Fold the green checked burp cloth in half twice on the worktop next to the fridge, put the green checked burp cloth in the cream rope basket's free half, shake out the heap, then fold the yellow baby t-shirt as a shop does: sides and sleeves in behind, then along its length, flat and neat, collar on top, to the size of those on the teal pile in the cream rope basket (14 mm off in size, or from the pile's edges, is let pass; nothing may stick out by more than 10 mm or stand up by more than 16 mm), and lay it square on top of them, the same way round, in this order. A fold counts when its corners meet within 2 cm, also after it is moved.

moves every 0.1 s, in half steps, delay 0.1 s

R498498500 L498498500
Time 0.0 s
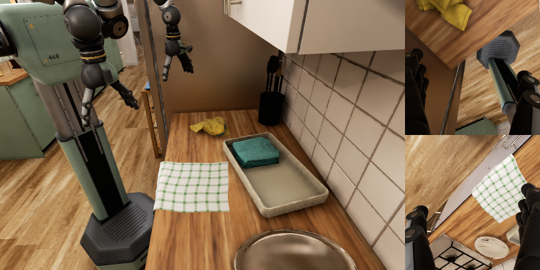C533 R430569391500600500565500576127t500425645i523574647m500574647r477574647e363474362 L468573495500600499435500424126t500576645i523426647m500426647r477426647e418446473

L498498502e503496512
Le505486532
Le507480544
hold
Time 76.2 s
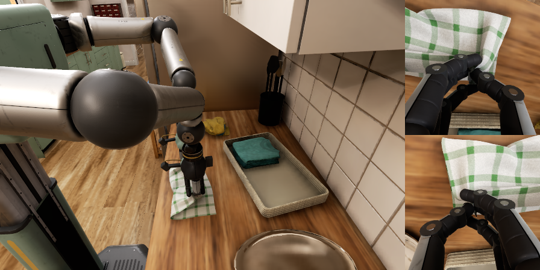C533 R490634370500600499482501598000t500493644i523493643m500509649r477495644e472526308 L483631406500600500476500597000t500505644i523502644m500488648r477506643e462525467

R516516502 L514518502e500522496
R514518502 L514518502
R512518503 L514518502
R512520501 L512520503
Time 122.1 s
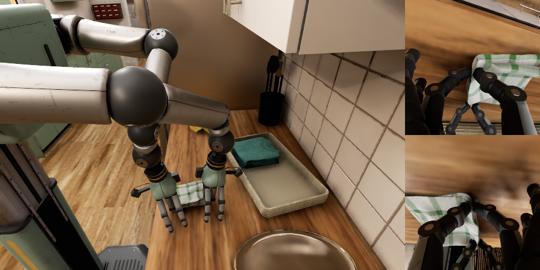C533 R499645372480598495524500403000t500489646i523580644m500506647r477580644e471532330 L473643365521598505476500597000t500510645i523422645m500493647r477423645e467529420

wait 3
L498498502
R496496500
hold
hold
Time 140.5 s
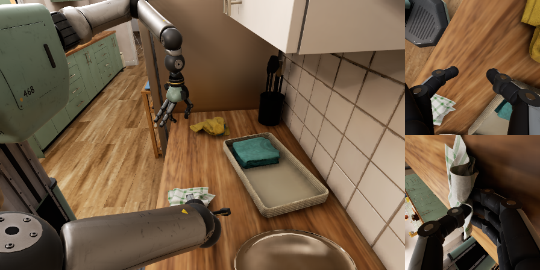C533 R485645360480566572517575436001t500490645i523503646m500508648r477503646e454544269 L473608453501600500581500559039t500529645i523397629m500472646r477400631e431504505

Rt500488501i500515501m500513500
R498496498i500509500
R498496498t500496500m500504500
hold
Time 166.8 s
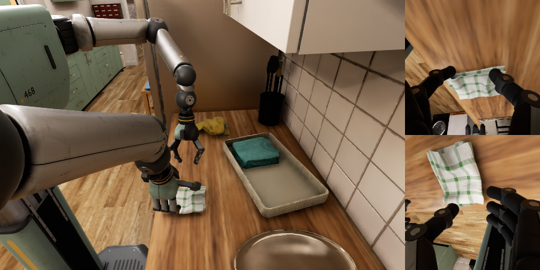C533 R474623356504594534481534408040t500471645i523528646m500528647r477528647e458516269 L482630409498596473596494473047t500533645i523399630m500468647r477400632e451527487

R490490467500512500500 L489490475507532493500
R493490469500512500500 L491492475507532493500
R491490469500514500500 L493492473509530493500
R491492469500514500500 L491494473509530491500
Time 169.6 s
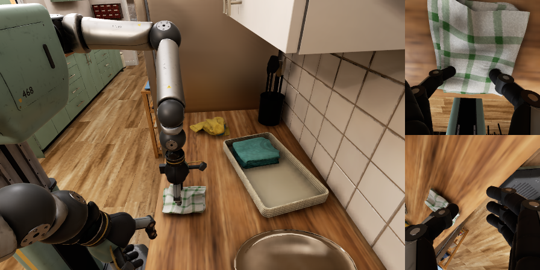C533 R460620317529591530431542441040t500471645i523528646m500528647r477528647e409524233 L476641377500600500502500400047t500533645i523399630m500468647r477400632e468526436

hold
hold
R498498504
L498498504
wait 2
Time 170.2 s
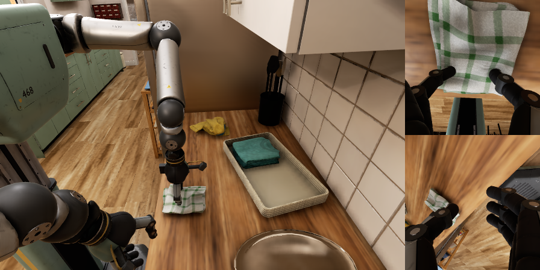C533 R460620317529591530431542441040t500471645i523528646m500528647r477528647e409524233 L476641377500600500502500400047t500533645i523399630m500468647r477400632e468526437

hold
L496504500
L498512498
L498516496
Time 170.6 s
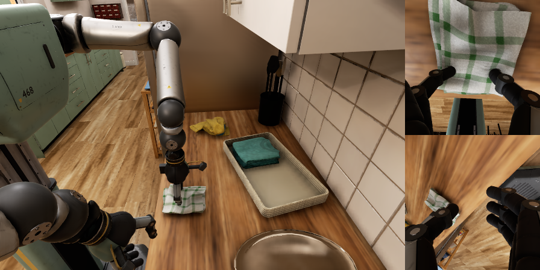C533 R460620318529591530431542441040t500471645i523528646m500528647r477528647e409524233 L476642377500600500502500400047t500533645i523399630m500468647r477400632e468526437

L498516496
L498512498
hold
R498498502 L498502502
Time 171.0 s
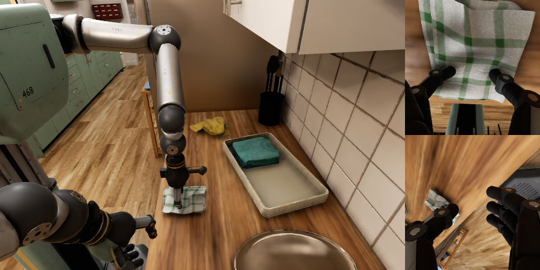C533 R460620317529591530431542441040t500471645i523528646m500528647r477528647e409524233 L476645376500600500502500400048t500533645i523399630m500468647r477400632e468529435

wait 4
L498502502
hold
L496502502500496500500
L496502502500490500500
L496500502500486500500
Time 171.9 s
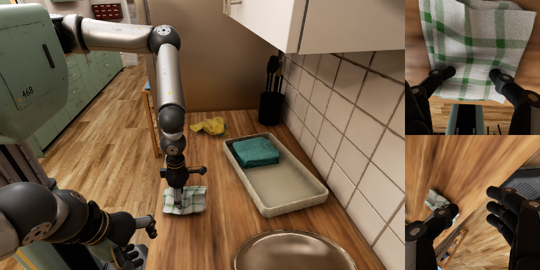C533 R460620318529591530431542441040t500471645i523528646m500528647r477528647e409524233 L476645376500600500503500400048t500533645i523399630m500468646r477400632e468529435

L496500502500480500500m500500501
L494502503500474500500t500500501
L494502503500472498500
L494500503500470498500
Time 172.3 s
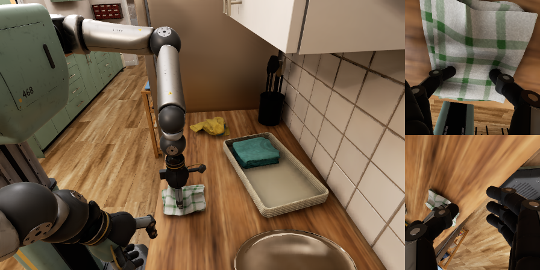C533 R460620318529591530431542441040t500471645i523528646m500528647r477528647e409524233 L476645376500600500517500402047t500534645i523399630m500469646r477400632e468531436

L494502503500468500500
L494502503500468500500
L494502503500468500500
L494500503500468500500
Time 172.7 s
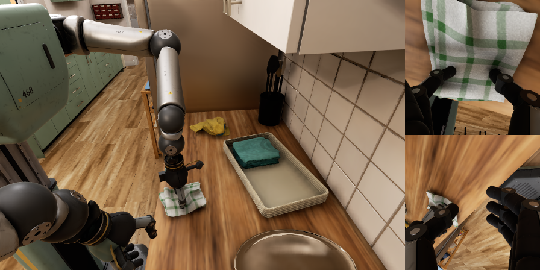C533 R460620317529591530431542441040t500471645i523528646m500528647r477528647e409524233 L475645376500600500539500408047t500533645i523399630m500469647r477400632e468533437

L494500503500468500500t500500499m500499500
L494502503500468500500
L494502503500468500500
L494500503500466500500m500498500
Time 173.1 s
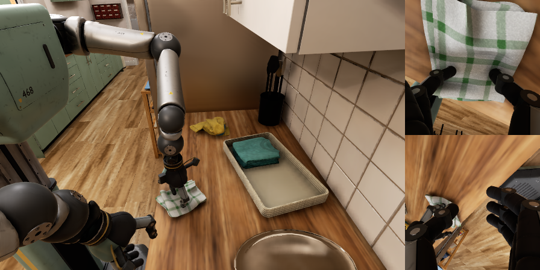C533 R460620318529591530431542441040t500471645i523528646m500528647r477528647e409524233 L475645376500600500559500420047t500533645i523399630m500469647r477400632e467535439

L494500503500468500500
L494500503500468500500
L494500503500468500500r500496496
L494502503500468498500
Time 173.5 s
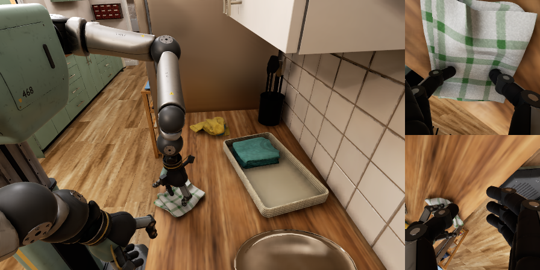C533 R460620318529591530431542441040t500471645i523528646m500528647r477528647e409524233 L474645376500600500577500436047t500533645i523399630m500468646r477400632e467538440

L494502503500468498500
L494500503500468500500t500500501
L496500502500468500500m500498501
L496502502500470500500
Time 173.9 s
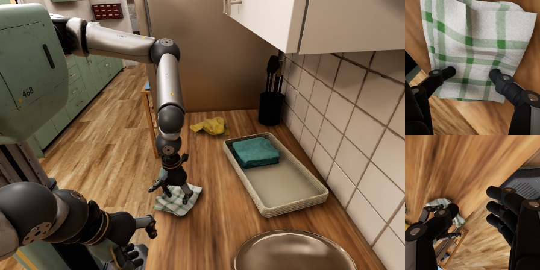C533 R460620318529591530431542441040t500471645i523528646m500528647r477528647e409524233 L473645377500600500590500457047t500533645i523399630m500468646r477400632e466540441

L494502503500468500500
L494500503500468500500m500499501
L494500503500468500500t500501500
L496502502500468500500
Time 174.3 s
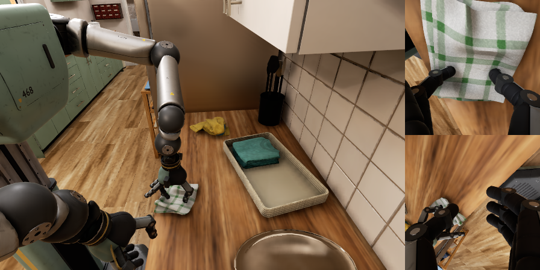C533 R460620317529591530431542441040t500471645i523528646m500528647r477528647e409524233 L473645377500600500598500479048t500533645i523399630m500468647r477400632e465542442

L496502502500468500500
L494502503500468500500
L494500503502468500500
L494500503502468500500
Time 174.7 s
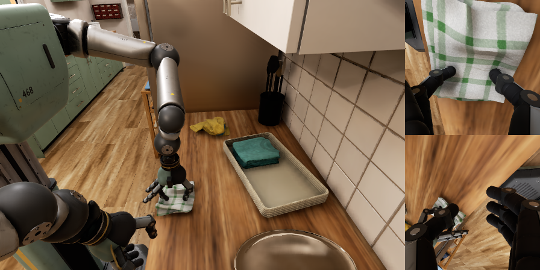C533 R460620318529591530431542441040t500471645i523528646m500528647r477528647e409524233 L472645377500600500600500502047t500534645i523399630m500469647r477400632e465544443

L496502502500468498500
L496502502500468498500m500498500
L494500503500468500500
L494500503500470500500
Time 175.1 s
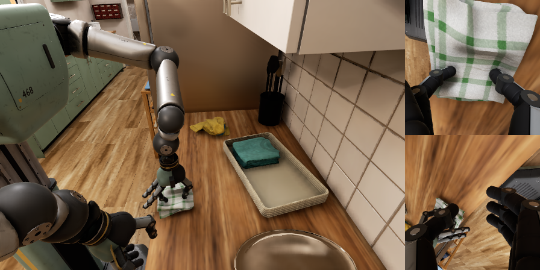C533 R460620317529591530431542441040t500471645i523528646m500528647r477528647e409524233 L471645377500600500597500526047t500534645i523399630m500469647r477400632e464546444

L496502502500468500500
L496502500500468500500
L494500503500468500500
L494500503500468500500
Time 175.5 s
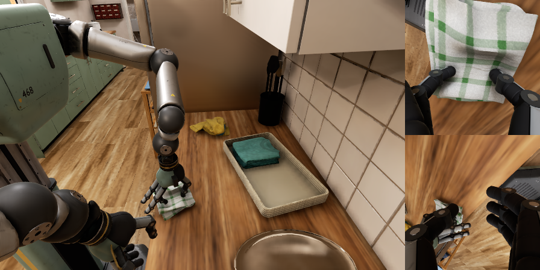C533 R460620317529591530431542441040t500471645i523528646m500528647r477528647e409524233 L471645377500600500588500548048t500534645i523399630m500468647r477400632e463549444

L494502503500468500500
L496502502500470500500t500500499
L496500502500470500500
L494500503500470500500
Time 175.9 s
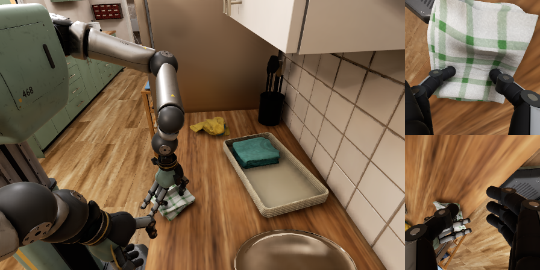C533 R460620318529591530431542441040t500471645i523528646m500528647r477528647e409524233 L470645377500600500574500567048t500534645i523399630m500468647r477400632e462551445

L494502503502474498500
L496500502502480498500t500500501
L498500502500484500500
L498502502500490500500
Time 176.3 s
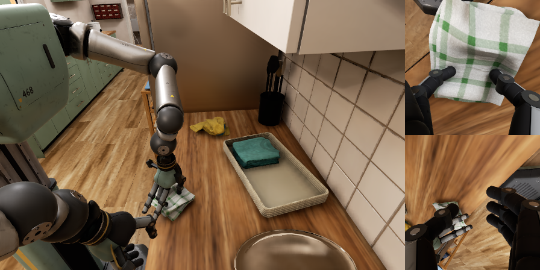C533 R460620318529591530431542441040t500471645i523528646m500528647r477528647e409524233 L469645377500600501560500580047t500534644i523399630m500468646r477400632e462552445

L498500502500494500500
hold
L498502502
hold
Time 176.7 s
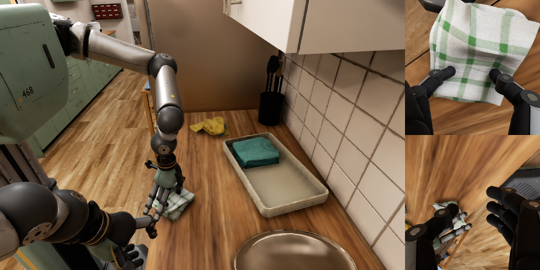C533 R460620318529591530431542441040t500471645i523528646m500528647r477528647e409524233 L469645377500600500556500583048t500533645i523399630m500468647r477400632e462553445

hold
L498490502
L498480502e510476499
L500464502m500500499e516456498
L498452502m500501500e518446498
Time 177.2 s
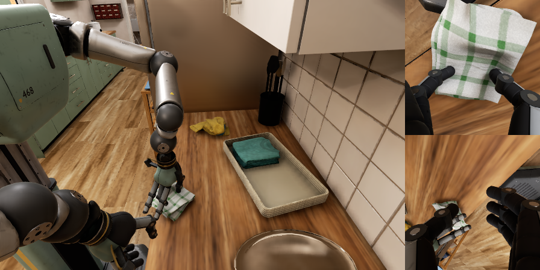C533 R460620318529591530431542441040t500471645i523528646m500528647r477528647e409524233 L469643377500600500556500583049t500533645i523399630m500467647r477400632e462550445

L499448506500504500500e516440502
L500448514500506500500e515436506
L501450530500508500500e512426517
L503454548500510500500e506424536
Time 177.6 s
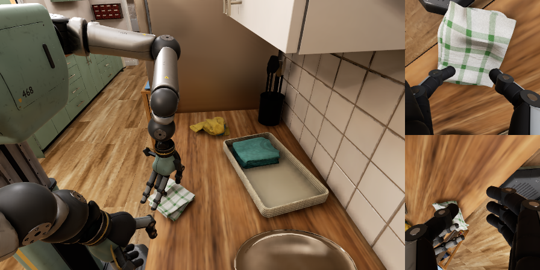C533 R460620317529591530431542441040t500471645i523528646m500528647r477528647e409524233 L470632379500600500558500581048t500533645i523399630m500468647r477400632e466538446

L505458564500510500500e499420546
L506462574500510500500e490434559
L509466582500510500500e484452572
L509470584500510502500e476472577
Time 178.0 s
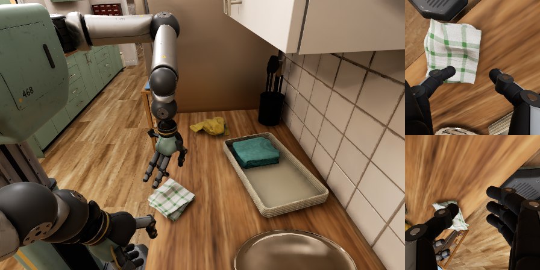C533 R460620318529591530431542441040t500471645i523528646m500528647r477528647e409524233 L471623393501600500564499576048t500533645i523399630m500468647r477400632e466521456

L509472580500510500500e472476573
L510474575500510500500e471476566
L510476573500508500500e468478562
L512478569500508500500e468478558
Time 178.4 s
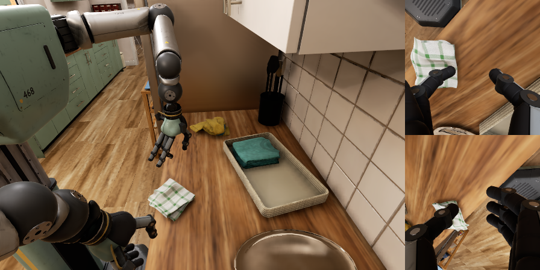C533 R460620318529591530431542441040t500471645i523528646m500528647r477528647e409525233 L474617410501600500570500571048t500533645i523399630m500468647r477400632e460516473

L512480571500508500500
L516478573500508500500
L514480573500508500500
L516480573500508500500
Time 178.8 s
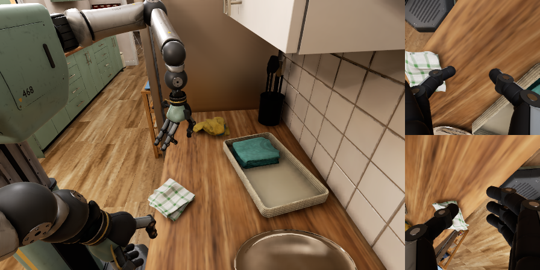C533 R460620318529591530431542441040t500471645i523528646m500528647r477528647e409524233 L477613425501600499574500567048t500533645i523399630m500468647r477400632e452512485

L518484572500508500500
L518484574502508500500
L516488571502506500500
L517490565500506500500e471490527
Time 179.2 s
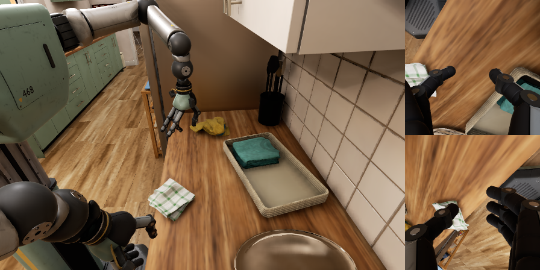C533 R460620318529591530431542441040t500471645i523528646m500528647r477528647e409524233 L481609441500600500578500562048t500533645i523399630m500468647r477400632e443510495

L516492555500506500500
L511494543
L507496529500502500500
L504496518500502500500
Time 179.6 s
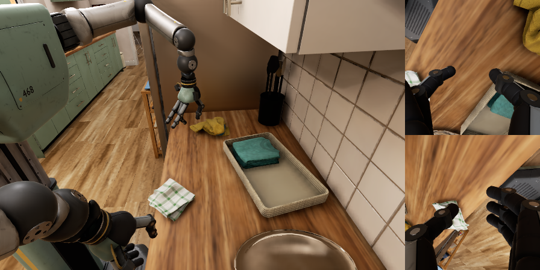C533 R460620318529591530431542441040t500471645i523528646m500528647r477528647e409524233 L485608452500600500580500560048t500533645i523399630m500468647r477400632e438508500

L501498510
hold
hold
hold
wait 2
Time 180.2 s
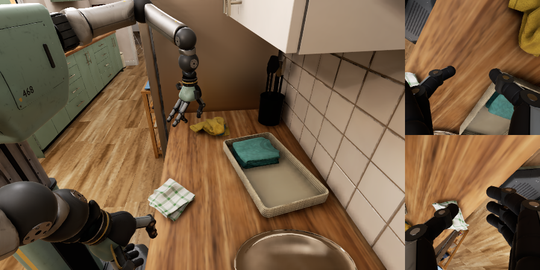C533 R460620318529591530431542441040t500471645i523528646m500528647r477528647e409524233 L485608454500600500581500559048t500533645i523399630m500468647r477400632e437509501

L496498498
hold
L498498498
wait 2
R496500502500502498500t500498500i500501500m500501500r500501500
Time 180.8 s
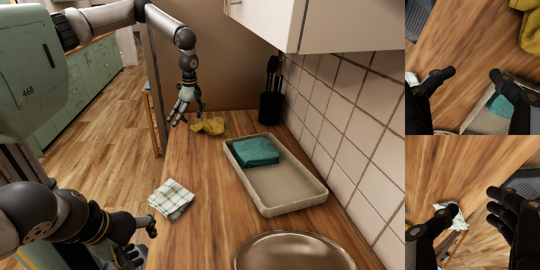C533 R460620318529591530431542441040t500471645i523528646m500528647r477528647e409524233 L485608453500600500581500559048t500533645i523399630m500468647r477400632e437508501

R495502507502504498500t500495500i500505500m500505500r500505500
R491504511504506498500t500493500i500507500m500506500r500506500
R489506513506508497500
R486508520510510495500i500503500m500503500
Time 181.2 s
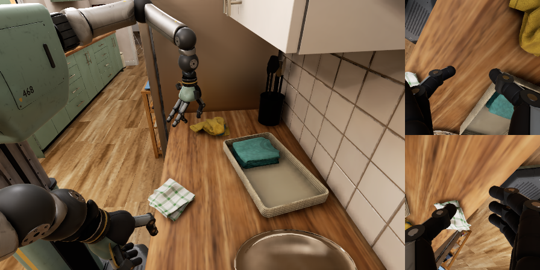C533 R460621319532590531429544445048t500467645i523532646m500532647r477532647e409525233 L485608453500600500581500559048t500533645i523399630m500468647r477400632e437509501

R483510526511512495500
R481514530511514495500
R482516534511516493500
R482516538511516493500
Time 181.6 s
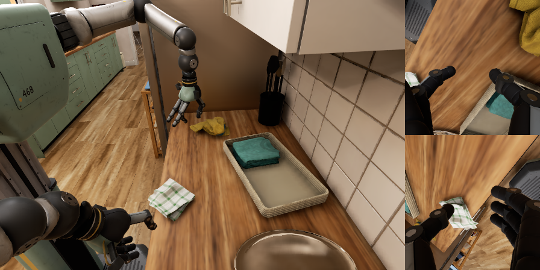C533 R457624325538586534426550455052t500464645i523534646m500534647r477534647e408527233 L485608453500600500581500559048t500533645i523399630m500468647r477400632e437509501

R480516538511516493500e515536510
R480518540513516493500e518544514 L498500500
R480520540513516493500e520552516
R480520542511516493500e520564520
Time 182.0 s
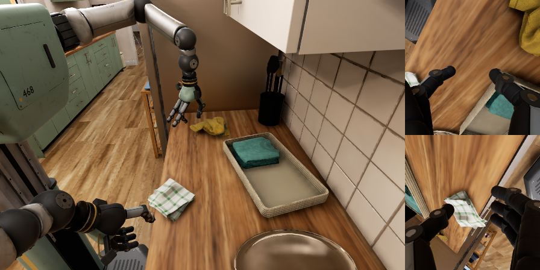C533 R453628334546581536424557469053t500464645i523534646m500534647r477534647e412534235 L485608453500600500581500559048t500533645i523399630m500468647r477400632e437509501

R483520544511516493500
R483522546513516493500
R483524544513516493500
R483522544511518493500
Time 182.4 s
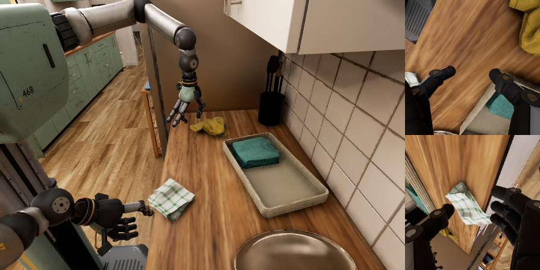C533 R449633344554576537424563482053t500464645i523534646m500534647r477534647e417550241 L485608453500600500581500559048t500533645i523399630m500468647r477400632e437509501

R481524546509516493500
R479524549508512495500
R480526553506508495500
R482526556e503570568
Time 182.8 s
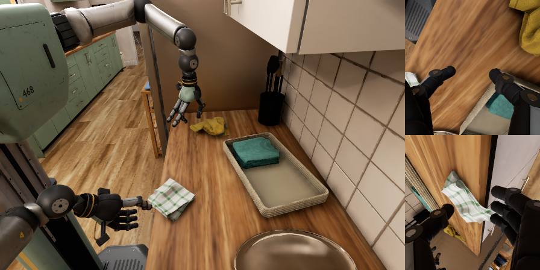C533 R445639354560571537425566494053t500464645i523534646m500534647r477534647e417571254 L485608453500600500581500559048t500533645i523399630m500468647r477400632e437509501

R480530560e506566570
R480530560e493560565
R480528556e472554555
R483522546e473540545
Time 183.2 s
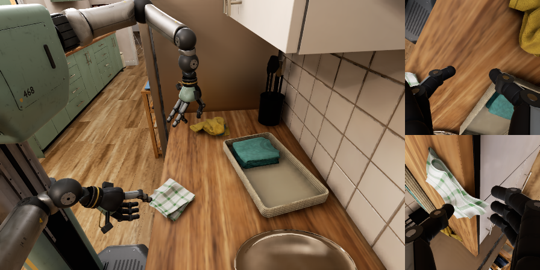C533 R441645367561571537426567495053t500464645i523534646m500534647r477534647e417585268 L485608453500600500581500559048t500533645i523399630m500468647r477400632e437509501

R486518538
R489514527
R494508517
R497504506
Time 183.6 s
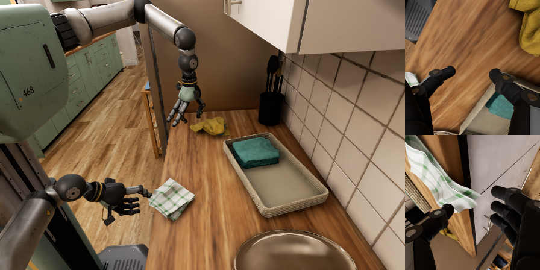C533 R439649375561571536426567495053t500464645i523534646m500534647r477534647e413592276 L485608454500600500581500559048t500533645i523399630m500468647r477400632e437509501

hold
hold
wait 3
R498498498
R498498496
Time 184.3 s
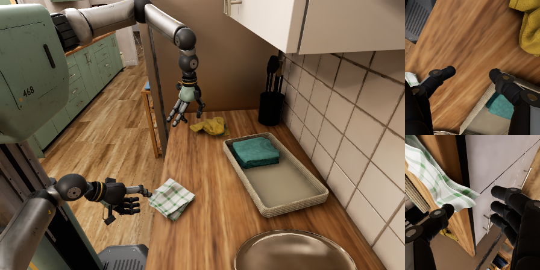C533 R438650376561571537426567495053t500464645i523534646m500534647r477534647e412593277 L485608453500600500581500559048t500533645i523399630m500468647r477400632e437509501

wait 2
R498500498
hold
R498500498500502498500t500497500i500503500m500504500r500504500
R496500498500502496500t500493500i500507500m500507500r500507500e484508504
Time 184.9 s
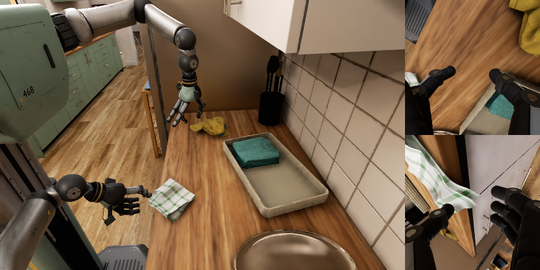C533 R438650375561571537426567495053t500464645i523534646m500534647r477534647e412593277 L485608453500600500581500559048t500533645i523399630m500468647r477400632e437509501

R494500501499502492500t500490500i500510500m500510500r500510500e473512507
R494504501498502486500t500489500i500511500m500511500r500511500e467516512
R494506501498502480500e458520517
R492506501495504476500e448522520
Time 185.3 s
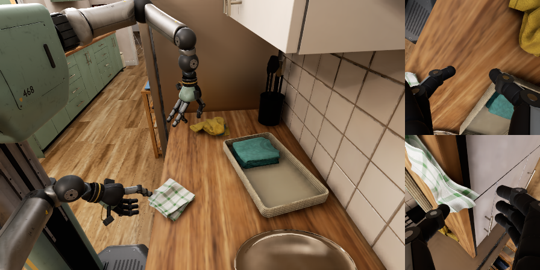C533 R438650376565567535430571495070t500456645i523543647m500543647r477543647e407595279 L485608453500600500581500559048t500533645i523399630m500468647r477400632e437509501

R492506501495504474500t500497500e440522525
R492508503497504472500e440520525
R494508503497504470500e443520526
R496506502495506470500e445516530
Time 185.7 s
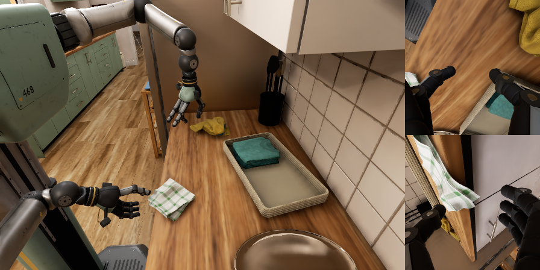C533 R437652376577555532444583494079t500451645i523547646m500547647r477547647e395600283 L485608454500600500581500559048t500533645i523399630m500468647r477400632e437509501

R494506503495506472500e447514532
R494506505497504470500e449510534
R496504504497502474500e459508529
R500502504498502484500
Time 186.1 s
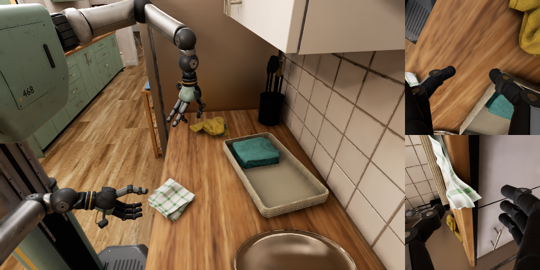C533 R437653377588538527463593493079t500451645i523547646m500547647r477547647e383603290 L485608454500600500581500559048t500533645i523399630m500468647r477400632e437509501

R509502505499502492500e485504514
R519502506e491502507
R523502506e494500503
R527500505e494500501
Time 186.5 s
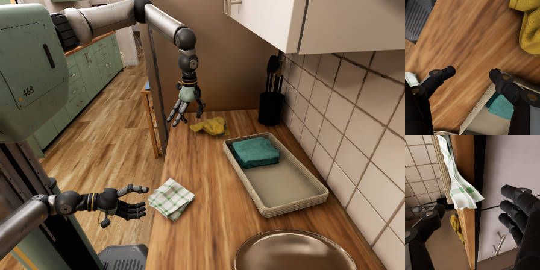C533 R439654379592531526470595492079t500451645i523547646m500547647r477547647e379604294 L485608454500600500581500559048t500533645i523399630m500468647r477400632e437509501

R527498505e496500502
R523498504
R519498504
R512500501
